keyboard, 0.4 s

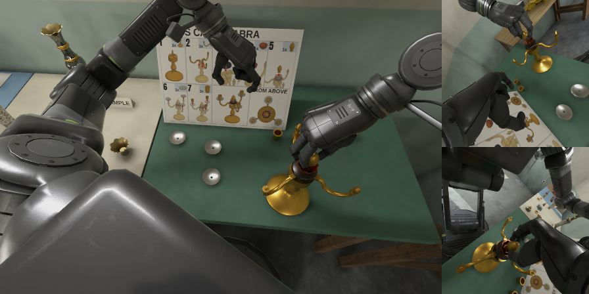R 177 391 211, -1 100 0, -98 -1 -19, 20, tips 14 30 124, 24 64 125, 6 64 125, -10 43 56, -22 42 51. L 28 388 414, 0 100 -1, -92 0 40, 40, tips 15 -9 116, 15 -84 117, 6 -44 74, -10 -40 66, -21 -39 59. Base. Head 35 57. Camera 610, -2 85 52, 100 2 0

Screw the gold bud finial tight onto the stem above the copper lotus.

R> d1 s1 k1 e38 x15 thumb 0 -1 1 index 0 1 1 middle 0 1 1
